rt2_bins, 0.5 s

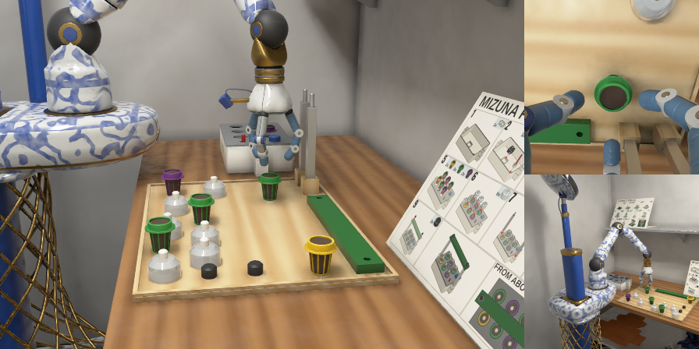R 462 -193 107, 1 0 -100, 47 88 0, 59, tips 0 -37 147, 33 18 147, -32 19 147. Base. Camera 278 -1319 394, 14 95 -28, 99 -15 0

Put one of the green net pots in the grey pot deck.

0 127 130 103 126 127 128 150 128 128 128 128 128 128 128 128 128 128 128 128
